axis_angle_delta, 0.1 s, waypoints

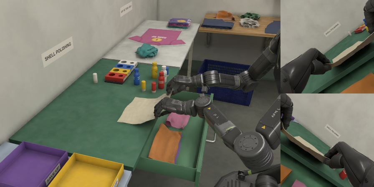R 553 -31 860, 60 5 -80, 80 7 60, 0, tips 15 41 125, 22 52 126, 4 51 126, -13 47 122, -27 49 110. L 559 169 860, 59 -6 -80, -80 8 -60, 0, tips 16 -42 125, 22 -54 126, 4 -52 127, -13 -47 122, -28 -49 110. Base. Camera 327 1164 1553, 27 -83 -50, -95 -30 -1

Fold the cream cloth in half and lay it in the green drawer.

right position: -0.4 0.0 1.7; rotation: -0.09 1.00 -0.02 1.8; thumb: 0.2 1.7 -0.6; index: -0.2 -1.0 -0.4; middle: 0.0 -0.5 -0.2; ring: 0.0 0.0 0.0; little: 0.0 0.0 0.0
left position: -0.4 -0.1 1.8; rotation: 0.11 0.99 0.00 2.6; gripper: 0.0; thumb: 0.1 -1.6 -0.5; index: -0.2 1.0 -0.3; middle: 0.0 0.6 -0.3; ring: 0.0 0.0 0.0; little: 0.0 -0.1 0.0
base: 0.0 0.0 0.0
